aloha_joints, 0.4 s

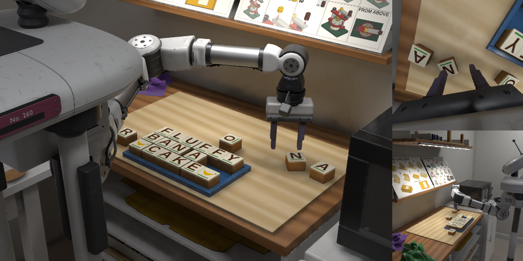R joints -27 107 88 93 73 91 77, 735 -194 928, 0 1 -100, -59 81 1, 54. Torso joints 552. Base. Camera -408 -843 1624, 69 57 -45, 64 -77 0
[-0.467, 1.862, 1.539, 1.631, 1.280, 1.589, 1.339, 0.49, 0.552, 0.000, 0.000, 0.000]

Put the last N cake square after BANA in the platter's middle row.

[-0.394, 1.845, 1.575, 1.544, 1.300, 1.573, 1.280, 0.49, 0.552, 0.000, 0.000, 0.000]
